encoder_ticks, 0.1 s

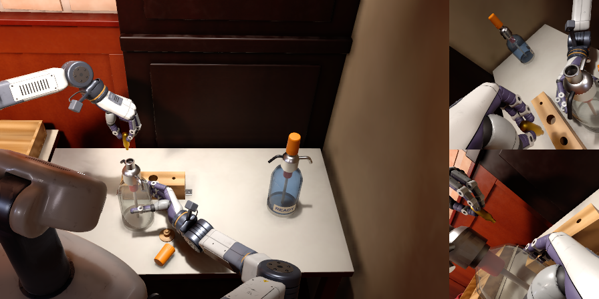R joints 58 14 -99 73 -132 -25 -77, 513 187 871, -34 94 0, 94 34 0, 89, tips 15 -8 124, 20 97 127, 4 96 126, -13 96 123, -28 104 102. L joints 106 57 -109 85 126 -58 -48, 590 274 1012, 1 0 -100, -41 91 0, 10, tips 16 -34 124, 24 -59 125, 6 -59 125, -10 -43 56, -22 -42 50. Torso joints 676. Base. Camera -170 -382 1884, 66 30 -69, 44 -90 4
2705,2212,920,2876,550,1768,1174,89,15,-8,124,20,97,127,4,96,126,-13,96,123,-28,104,102,3259,2696,809,3017,3480,1387,1504,10,16,-34,124,24,-59,125,6,-59,125,-10,-43,56,-22,-42,50,676,0,0,2048

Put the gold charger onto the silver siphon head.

2705,2211,919,2875,551,1768,1176,74,15,19,127,20,92,128,5,80,126,-12,91,124,-29,105,102,3300,2664,847,2960,3532,1260,1439,0,17,-49,119,22,-51,122,6,-51,122,-10,-43,56,-22,-42,50,676,0,0,2048
